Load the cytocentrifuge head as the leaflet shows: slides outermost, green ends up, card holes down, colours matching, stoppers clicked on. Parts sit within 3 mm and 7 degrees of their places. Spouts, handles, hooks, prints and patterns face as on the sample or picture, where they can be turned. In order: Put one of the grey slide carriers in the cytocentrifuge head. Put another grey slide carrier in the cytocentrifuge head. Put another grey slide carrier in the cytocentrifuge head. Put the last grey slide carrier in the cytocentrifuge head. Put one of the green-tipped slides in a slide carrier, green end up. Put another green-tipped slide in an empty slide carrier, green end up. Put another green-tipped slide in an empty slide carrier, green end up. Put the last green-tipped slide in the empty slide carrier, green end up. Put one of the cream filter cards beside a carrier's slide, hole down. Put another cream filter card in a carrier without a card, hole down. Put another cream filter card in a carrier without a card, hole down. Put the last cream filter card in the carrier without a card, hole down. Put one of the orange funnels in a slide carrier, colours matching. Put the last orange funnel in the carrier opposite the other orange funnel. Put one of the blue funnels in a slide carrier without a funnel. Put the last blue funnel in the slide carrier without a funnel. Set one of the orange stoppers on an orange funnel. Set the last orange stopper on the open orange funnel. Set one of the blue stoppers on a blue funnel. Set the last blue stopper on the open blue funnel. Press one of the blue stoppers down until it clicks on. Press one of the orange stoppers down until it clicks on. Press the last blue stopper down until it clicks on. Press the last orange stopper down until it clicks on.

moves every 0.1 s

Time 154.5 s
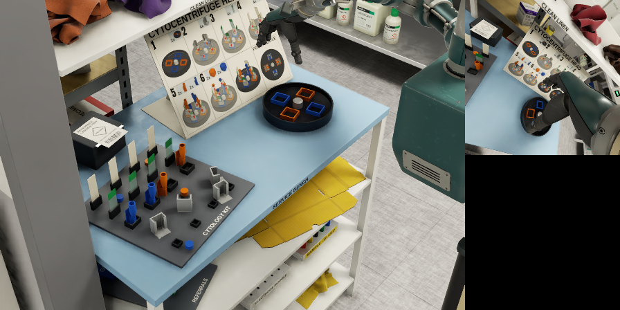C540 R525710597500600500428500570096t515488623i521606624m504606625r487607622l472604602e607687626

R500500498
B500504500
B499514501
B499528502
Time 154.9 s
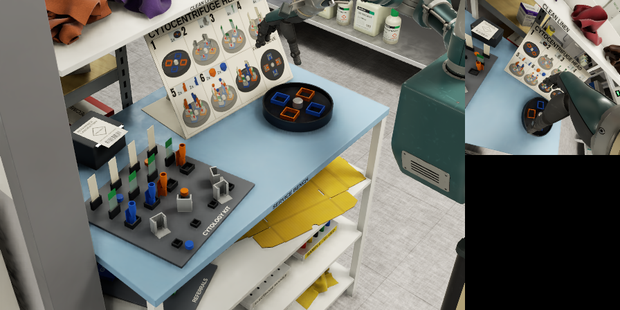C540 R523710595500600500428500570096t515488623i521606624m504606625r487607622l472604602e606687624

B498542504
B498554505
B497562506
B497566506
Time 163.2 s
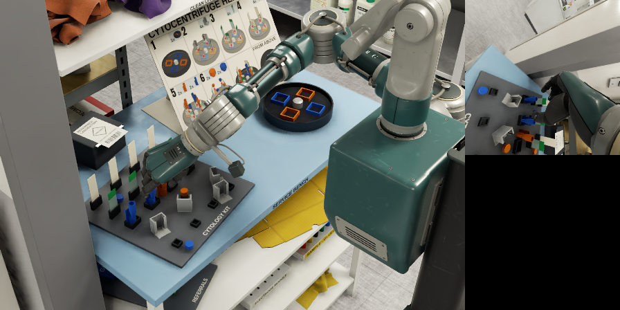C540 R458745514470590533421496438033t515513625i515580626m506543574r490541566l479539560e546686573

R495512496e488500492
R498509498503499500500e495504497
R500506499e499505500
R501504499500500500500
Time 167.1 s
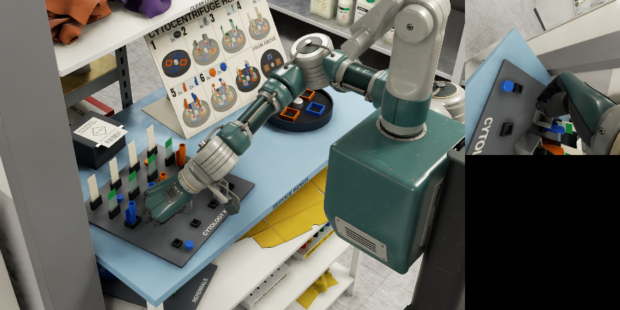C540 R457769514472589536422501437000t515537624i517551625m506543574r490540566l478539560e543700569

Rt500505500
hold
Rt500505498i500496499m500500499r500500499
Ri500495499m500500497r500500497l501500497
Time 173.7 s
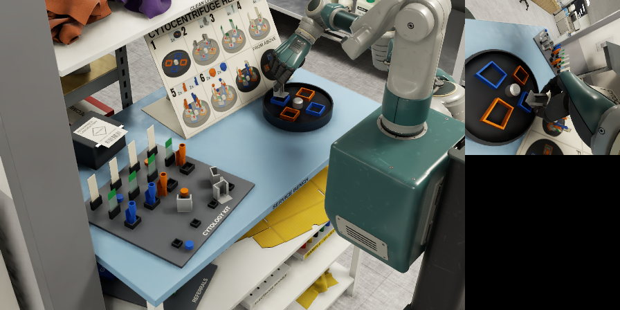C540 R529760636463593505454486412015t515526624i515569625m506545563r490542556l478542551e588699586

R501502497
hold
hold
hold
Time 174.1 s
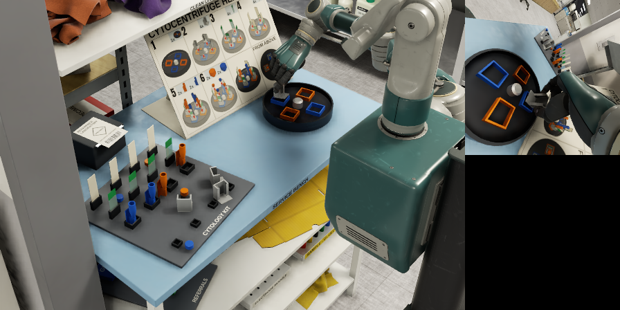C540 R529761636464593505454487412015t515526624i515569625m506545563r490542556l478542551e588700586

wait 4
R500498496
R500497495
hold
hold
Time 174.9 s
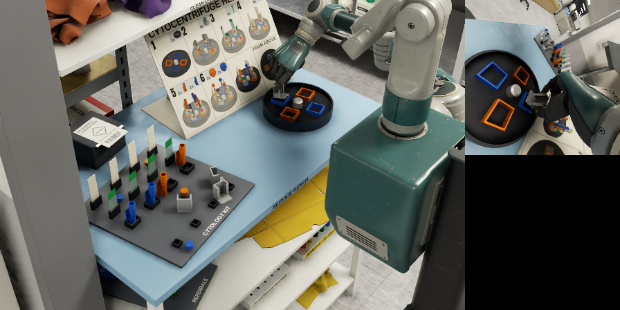C540 R529760635464593505454487412015t515526624i515569625m506545563r490542556l478542551e589699586

hold
hold
R500501499501499500500
R499502500501499499500
R499503500
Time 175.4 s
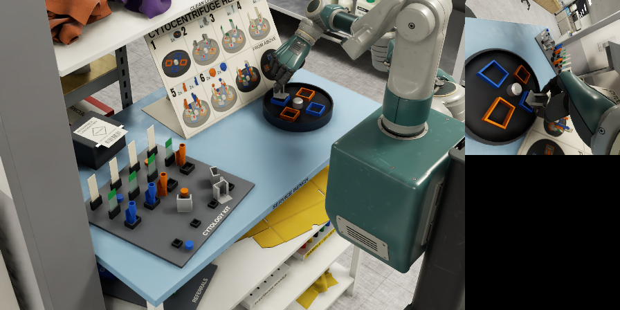C540 R529761636464593505455488412015t515526624i515569625m506545563r490542556l478542551e587700586

R499503498
R500503499501500500500
R500502499502500500500
R501503498504500501500
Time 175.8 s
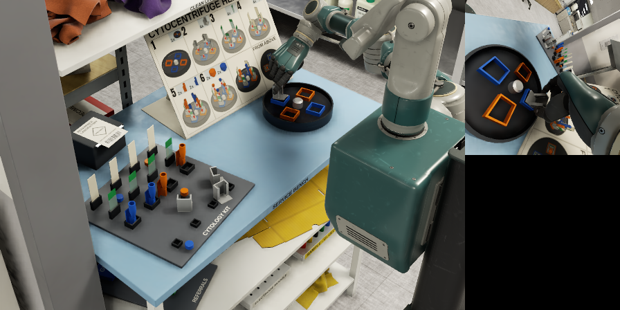C540 R528762637465593506455488412015t515526624i515569625m506545563r490542556l478542551e583701585

R502503495507500502500
R503504494509501503500
R502503494510501503500
R501504494509500503500
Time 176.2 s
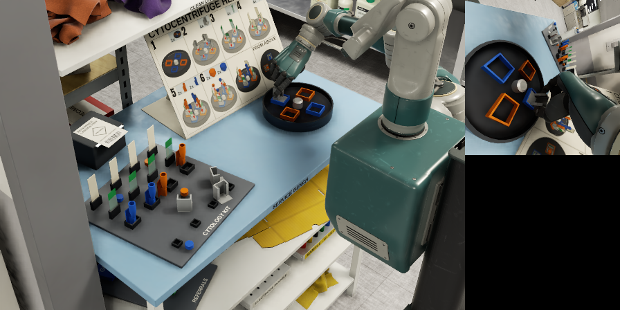C540 R529765636462591516454497411015t515527624i515570625m506545563r490542556l478542551e597699586

R500502495506500502500
hold
hold
hold
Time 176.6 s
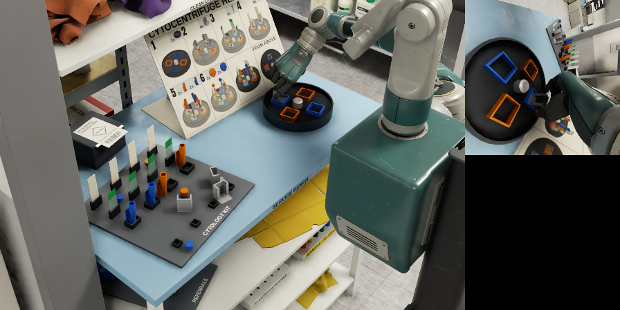C540 R529765636460589521454501411015t515526624i515569625m506545563r490542556l478542551e601699586

hold
hold
R500499499
hold
hold
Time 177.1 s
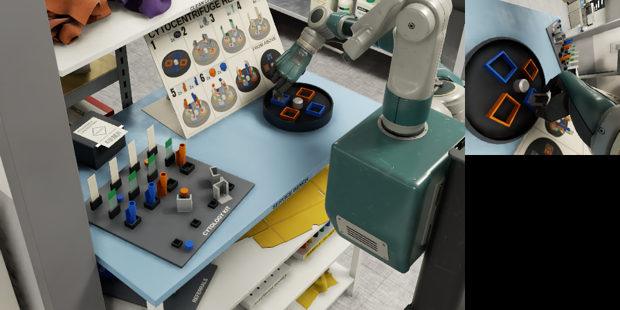C540 R528765636460589521454500411015t515526624i515569625m506545563r490542556l478542551e601699586

hold
Rt500506499i501494499
Rt500501500i500499500
Rt500499500i500501500
Rt500499500i500502500
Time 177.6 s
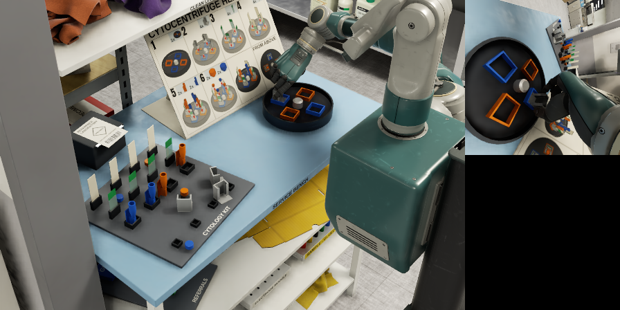C540 R528765636460589521454500411018t515525624i515571625m506545563r490542556l478542551e601699586

Rt500498500i500502500
Rt500497500i500502500
Rt500492500i500506500m500499504r500499502l500499501
Ri500504500m500499506r500499504l501497503
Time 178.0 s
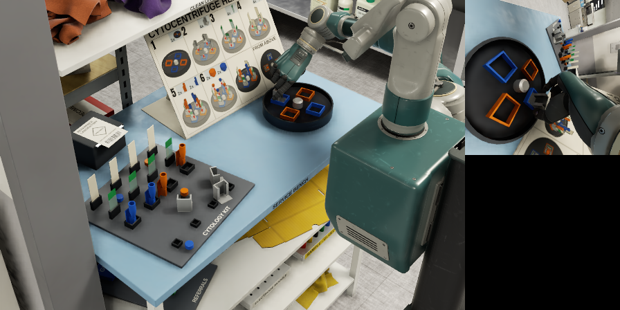C540 R528765636460589521454500411025t515520624i515576625m506544565r490542557l478541551e601699586

Rm500500506l500498504
Rm500500506r500499506l501498504
Rm500500505l501499505
R500497498m500500504r500499505
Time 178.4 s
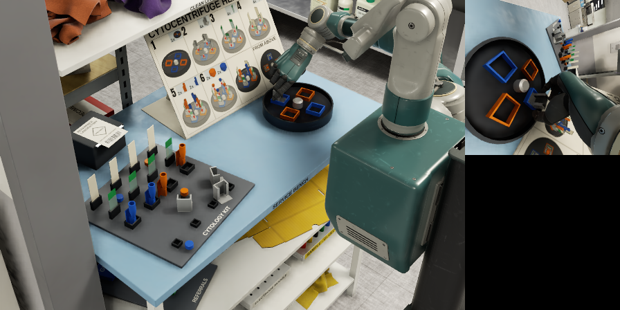C540 R528765636460589521454500411028t515517624i515577625m506544573r490540564l479539557e601699586

R500491498r500500502l500501503
R500480498r500500501l500500501
R497473491500501500500l500500501
R491474478499503498500
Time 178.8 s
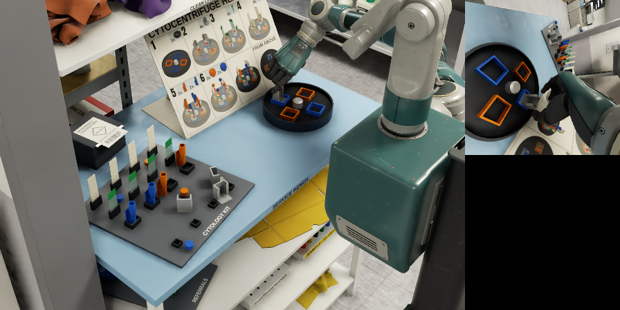C540 R528758634461589521453501411029t515516624i515577625m506544574r490540566l478539559e604696586

R485481463497505495500
R481489453496506494500
R479495449496506494500
R478499447496507494500e507492499
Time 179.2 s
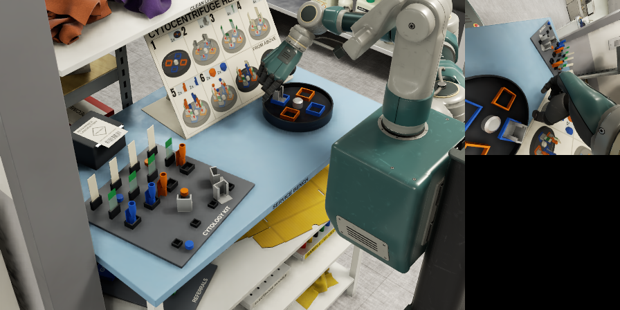C540 R522754619469593520447501415029t515516624i515577625m506544574r490540566l478539559e611693585

R478500447496507493500
R478500447495507494500
R478501447495507494500
R478501447495507494500e490497502
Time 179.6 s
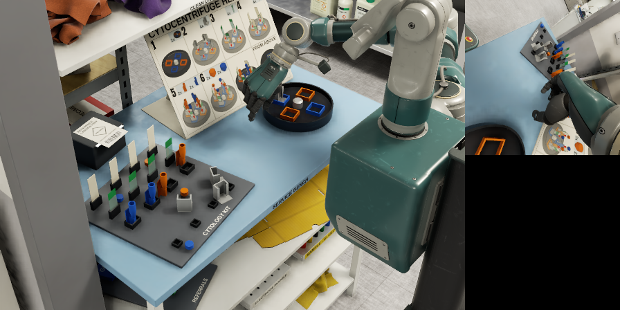C540 R512755595481597517438501421029t515516624i515577625m506544574r490540566l478539559e610690585

R477501447495507494500e486493503
R478501447494507495500e483495503
R478501447494507495500
R478501447495507495500
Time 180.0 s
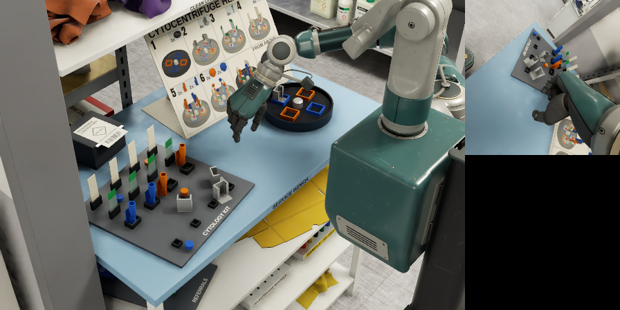C540 R504756574490599511431501428029t515516624i515577625m506544574r490540566l478539559e603688586

R478502447495507495500e472493503
R478503447494507495500e469493502
R479503449494507495500e466495500
R480505450494507495500e467497499
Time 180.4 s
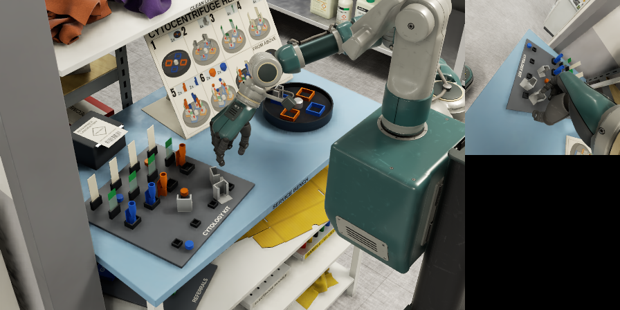C540 R496757554498600504425501434029t515516624i515577625m506544574r490540566l478539559e591685587

R482506456495506496500e469498498
R487509466496505497500e473502497
R492510479497503498500e484504498
R497510490e492505499
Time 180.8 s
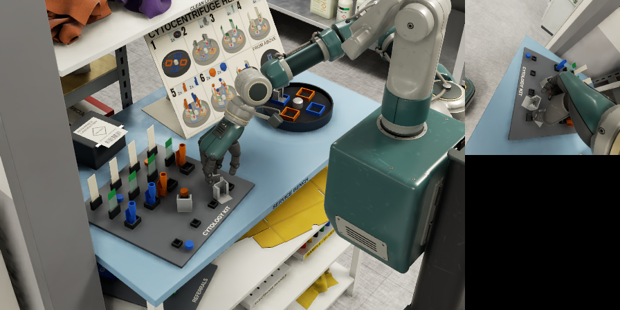C540 R491761542502600499421501439029t515516624i515577625m506544574r490540566l478539559e580685586

R499507497
R500504498
R500502498
hold
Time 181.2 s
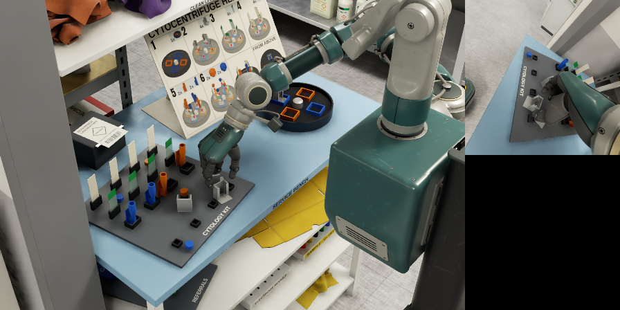C540 R491763542502600499421501439029t515516624i515577625m506544574r490540566l478539559e579686586

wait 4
R500500499
hold
hold
hold
R500508500t500505500i500495500
R500515500
R500516500t500505500i500495500
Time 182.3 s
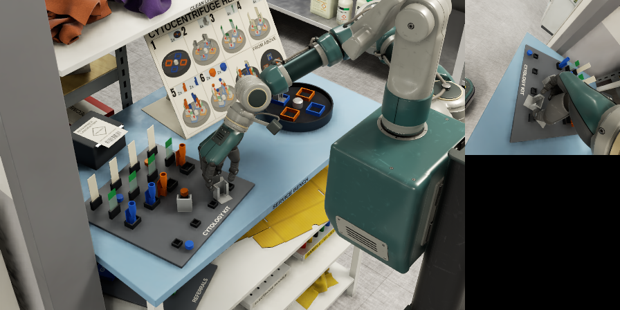C540 R491766542502600499421501439024t515520624i515573625m506544574r490540566l478539559e579688586

R500511499t500505500i500495500
R500505499t500504500i500495500
Rt500504500i500495500
Rt500501500i500498500
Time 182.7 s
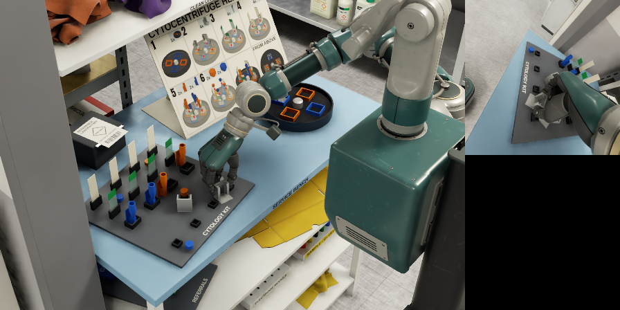C540 R491769542502600499421501439018t515524625i515569626m506544574r490540566l478539559e578690586

Rt501506499i501494499m500500499r500500499l501500499
Rt501510497i501490497m500500497r500500497l501500497
R500499498t501511497i501489497
R500496498t500512497i501488497m500500497r500500497l501500497
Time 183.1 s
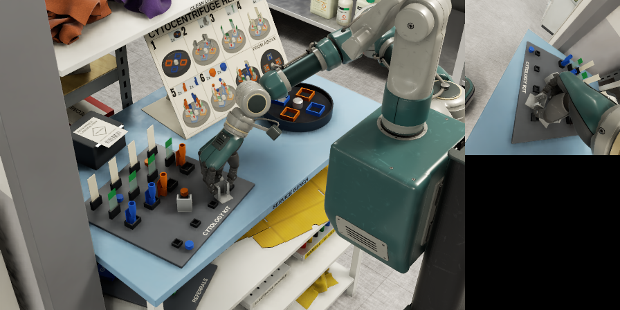C540 R491769542502600499421501439016t515524624i515568625m506544571r490540563l479539557e578690586

R500488498m500500497r500500497l501501497
R500479499m500500497
R503473504500503500500m500500497r500500497l500500498
R509470515499507500500m500500497l500500498
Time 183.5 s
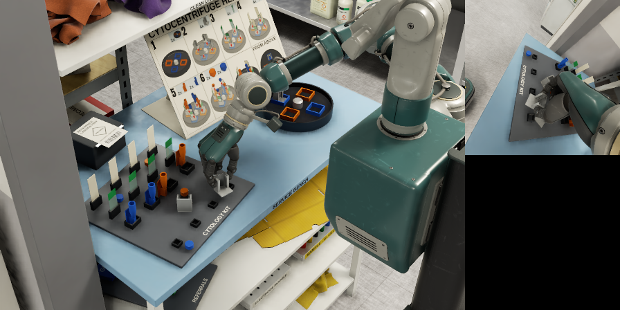C540 R491763542502600499421501439016t514525624i515568625m507544568r490540560l479540554e580687586

R517473528499511500500t502512497m500500497r500501497e534486503
R524480540498513501500e544490502
R529489547498515501500m500500497l500501499e548495500
R530495551498516501500
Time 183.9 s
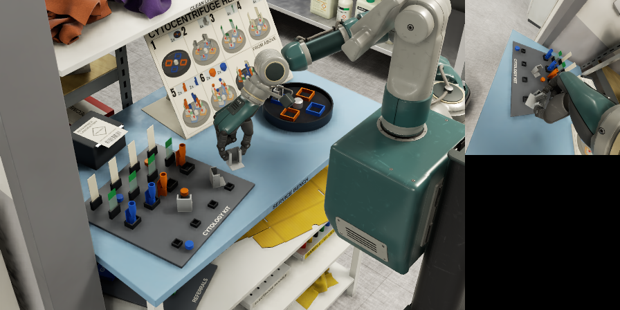C540 R498754555501600496412499452016t515525624i515568625m507544565r490541558l479540552e597682587

R530498551498516500500t500512498m500501498r500501499l500501499
R530500550498516500500
R530501549498516501500
R530501550499516501500r499501499l500501499
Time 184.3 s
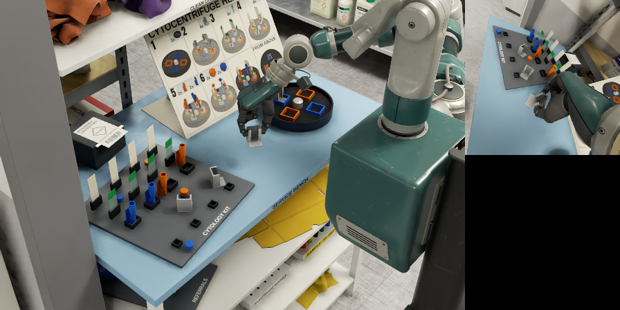C540 R511753578498600493403496476016t515525624i515568625m507545562r490542557l478541551e614685584

R531501550499516501500
R530500550499516501500
R530500549498516501500
R530500549498516501500
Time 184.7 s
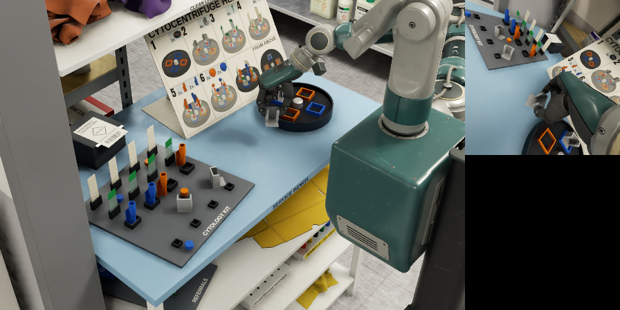C540 R523754598494599491400494498016t515525624i515568625m507545562r490542556l478542551e625687581

R530500550499516502500e516499494
R530500549499516502500e513498496
R530500549499516502500e509499496
R530501549499516502500
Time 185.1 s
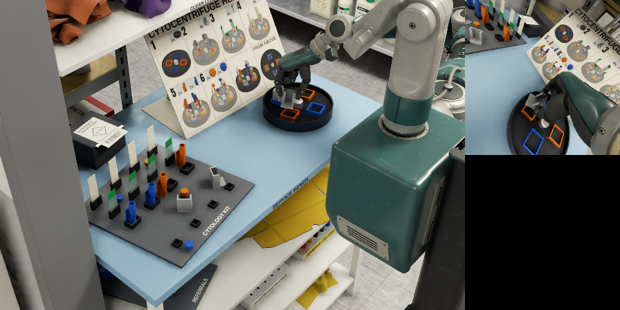C540 R533754616490599490402492517016t515525624i515568625m507545562r490542556l478542551e630687578

R530501549500516502500
R529503547500516502500
R525505540500514501500
R519509529500511501500
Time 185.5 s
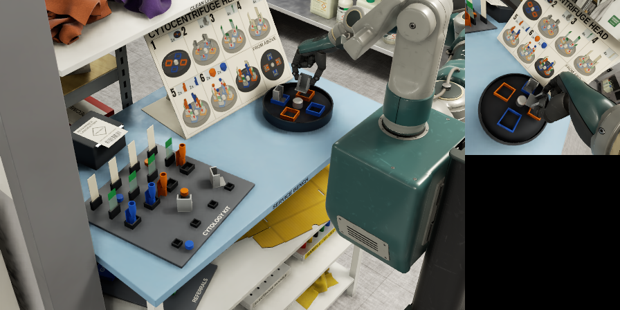C540 R546756638485599492409490541016t515525624i515568625m507545562r490542556l478542551e631688578

R511509517500507501500
R505508506
R501505500
R499503498
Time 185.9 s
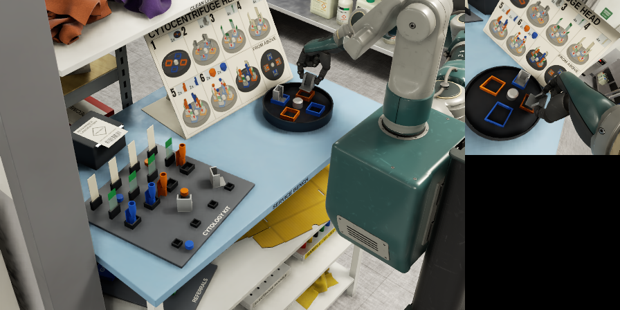C540 R549759643484598492412489546016t515525624i515568625m507545562r490542556l478542551e630689578

R499501498
R500500498
hold
hold
hold
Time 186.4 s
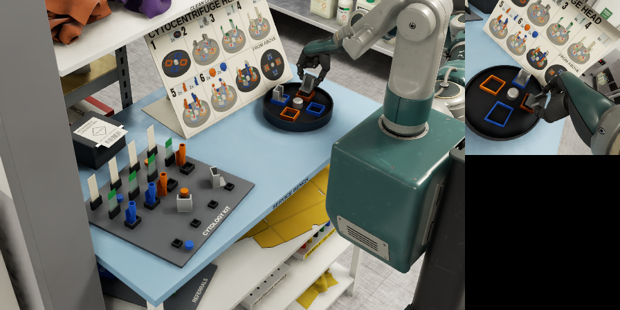C540 R549760643484598493412489546016t515525624i515568625m507545562r490542556l478542551e630689578

hold
R499500498
R498502498500499500500
R498504497500498501500
R499504497
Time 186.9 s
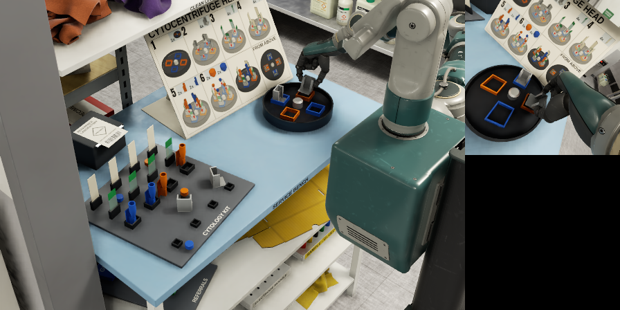C540 R548762643483598492411489545016t515525624i515568625m507545562r490542556l478542551e629690579

R500504498
R501502499
R502502499500500499500
R501502499501500496500
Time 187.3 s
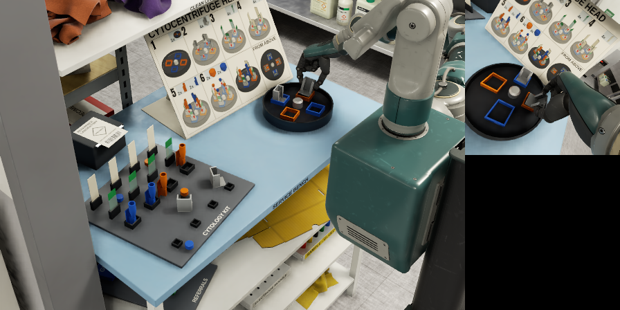C540 R549763643484598492411489545016t515525624i515568625m507545562r490542556l478542551e629691579

R498503498502501493500
R496505497503501491500e492493504
R496505496503500491500
R496504497503500491500
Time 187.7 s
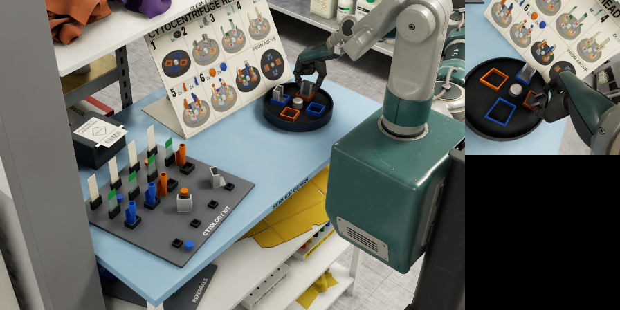C540 R548765643495600496411498545016t515525624i515568625m507545562r490542556l478542551e626688580

R497502498502500494500
R501499498500500501500
R502498499
R502499499500500502500
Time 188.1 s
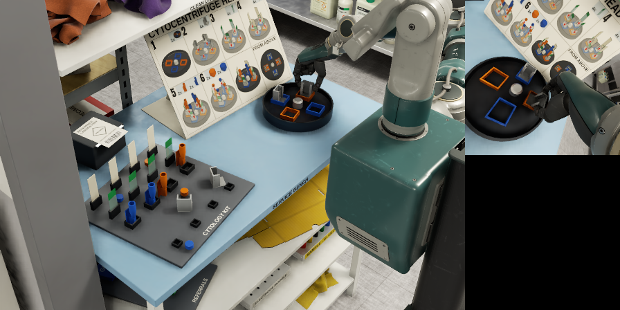C540 R548765643496600496411498545016t515525624i515568625m507545562r490542556l478542551e626688580

hold
hold
hold
Rt500510498i502489498r500501500
Rt500504499i501496499
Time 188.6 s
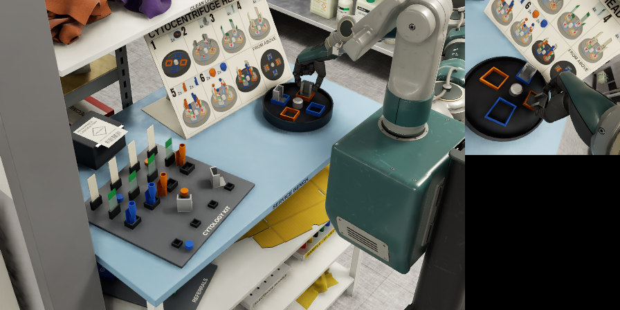C540 R548765643496600496411498545016t515525624i515568625m507545562r490542556l478542550e626688580

R500499499t500499500i499500500r500499500
Rt500499500i500501500r500499500
Rt500498500i500502500
Rt500498500i500502500
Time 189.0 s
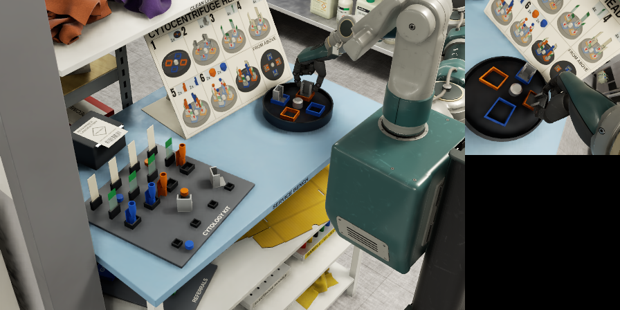C540 R548765643496600496411498545019t515523624i515570626m507545562r490542556l478542550e626688580

Rt500495500i500504500m500500501l500500501
Rt500493500i500506500m500499505r500499502l500500503
Rt500495500m500498507r500499506l500499503
Rm500498507r500499505l501499504
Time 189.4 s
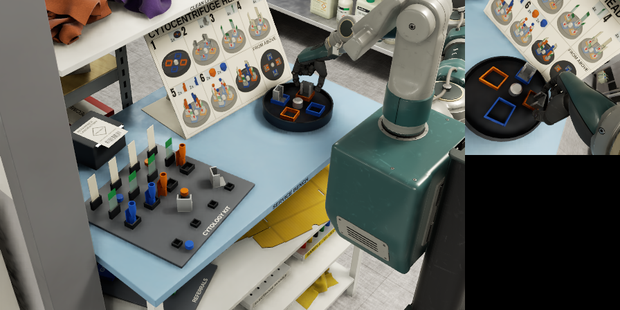C540 R548765643496600496411498545028t515517624i515576626m507544567r490541559l478541553e626688580

Rm500500506
Rm500501504r500500502l501498504
Rm500501503r500500502
R500498498r500500502l501499503
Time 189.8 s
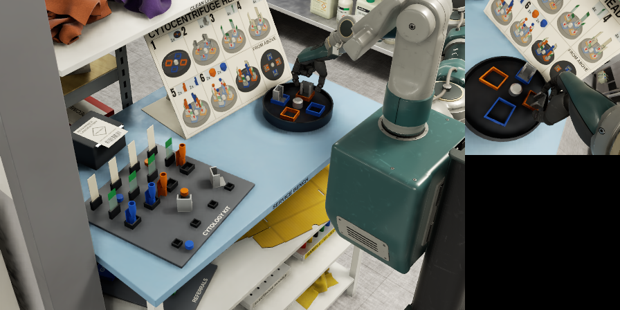C540 R548765643496600496411498545029t515516624i515577626m507544573r490541563l479539557e626688580

R500496498r500500502l500500502
R500486498r500500502
R499476497r500500502l500500501
R491475486499503500500
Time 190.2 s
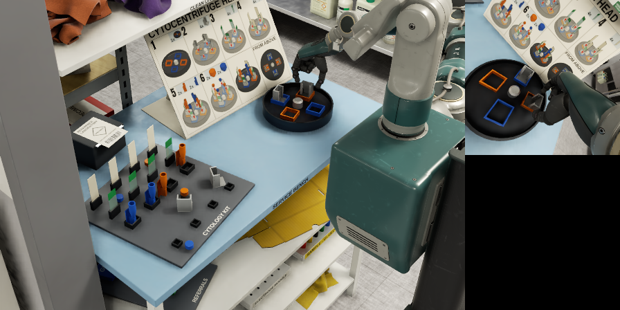C540 R548761643496600496411498545029t515516624i515577626m507544574r490540565l478539559e627687580

R482482471498508500500
R473490458497511501500
R468494453497512501500
R466498451497513502500e496493501
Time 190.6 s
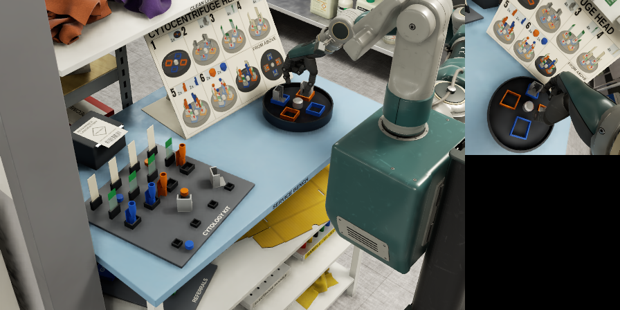C540 R538756629495600494417499556029t515516624i515577626m507544574r490540566l479539560e630685578

R466500451497513502500
R467500450497513502500
R467501450497513502500
R467501450497513503500
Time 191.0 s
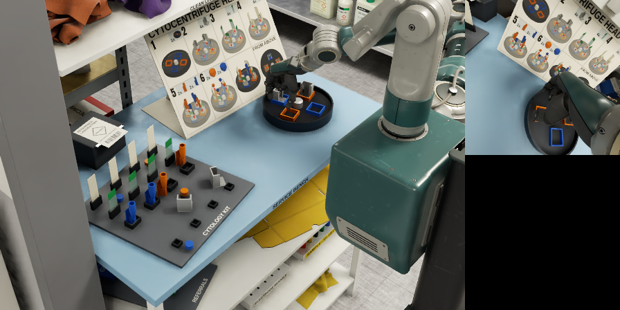C540 R525756609491599491428500570029t515516624i515577626m507544574r490540566l479539560e625683580

R466501451497513503500
R466501451497513503500e466498511
R466501450497513503500
R467501450497513503500
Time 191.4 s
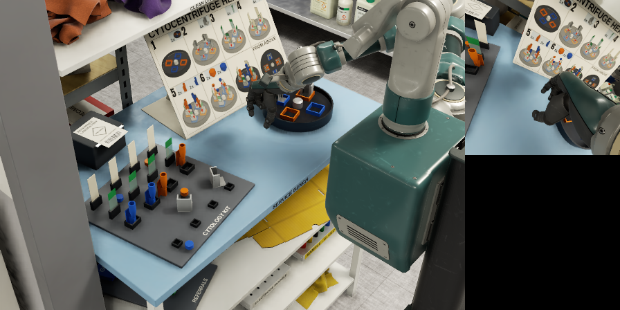C540 R512756590486598490441500581029t515516624i515577626m507544574r490540566l479539560e612683585

R467501449497513503500e451505507
R467501450498513503500
R467501450498513503500
R468502451498513503500
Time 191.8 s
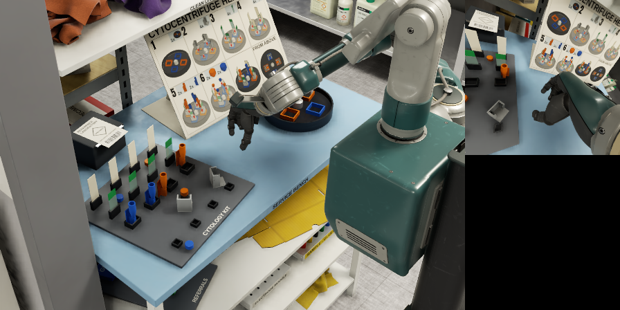C540 R498757571480597490457500590029t515516624i515577626m507544574r490540566l479539560e591685587

R469505452498512503500
R475508460498510502500e449509491
R482510471499507502500
R491509484500504501500
